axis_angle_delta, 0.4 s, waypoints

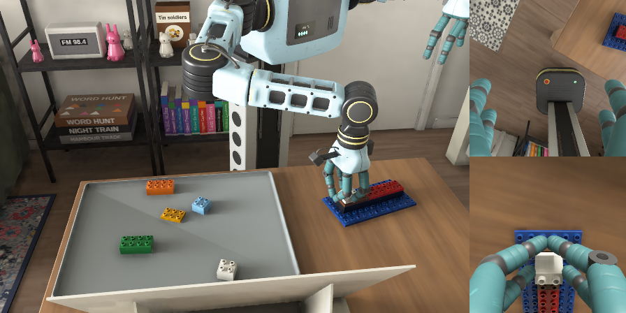R 493 -244 58, -1 0 -100, -97 23 1, 0, tips 19 -7 130, 19 6 130, -19 23 131, -19 -21 132. L 453 115 287, 0 0 -100, 0 -100 0, 112, tips 19 66 131, 19 -66 131, -19 -66 131, -19 66 131. Base. Camera 938 -831 655, -67 46 -58, 57 82 -1

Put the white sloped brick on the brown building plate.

right position: 0.1 0.0 -0.8; rotation: -0.13 -0.33 0.94 1.1; thumb: 0.0 0.2 -0.1; index: 0.0 -0.3 -0.1; middle: 0.0 -0.7 -0.2; ring: 0.0 0.8 -0.2
left position: 0.0 0.0 0.0; rotation: -0.69 -0.72 0.01 0.1
base: 0.0 0.1 0.0
